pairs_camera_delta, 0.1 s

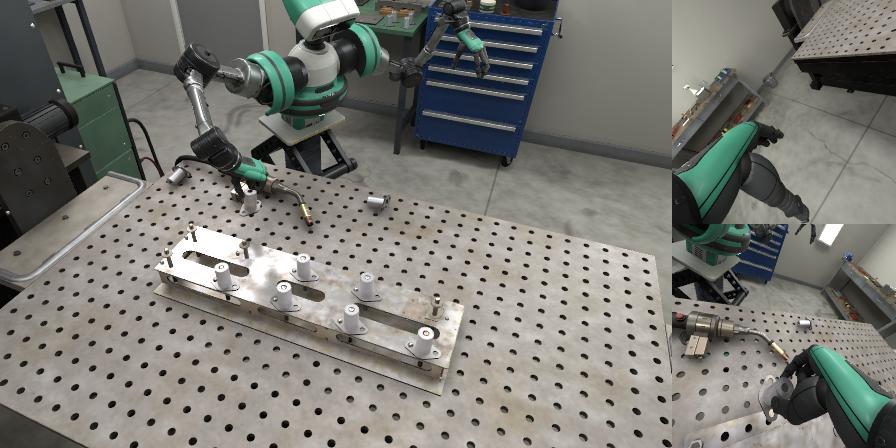R -228 -84 1241, -15 68 72, 85 -27 44, 14, tips 15 28 124, 15 69 125, 6 45 63, -10 43 56, -22 42 51. L 479 -564 1736, 0 77 64, -68 -47 56, 96, tips 15 12 123, 21 -106 124, 4 -106 125, -13 -107 122, -28 -104 102. Base. Camera 916, 0 -77 -64

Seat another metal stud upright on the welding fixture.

R: position x=+0 y=+8 z=-28 rotation rx=-1.0 ry=+6.6 rz=+6.9 grip=-14 thumb thumb_x=+2 thumb_y=+17 thumb_z=-5 index index_x=+2 index_y=-17 index_z=-4 middle middle_x=+0 middle_y=+0 middle_z=+1 ring ring_x=+0 ring_y=+0 ring_z=+0 little little_x=+0 little_y=+0 little_z=+0 | L: position x=+0 y=+0 z=+0 | base forward=+0 left=+0 turn_left=+0.0
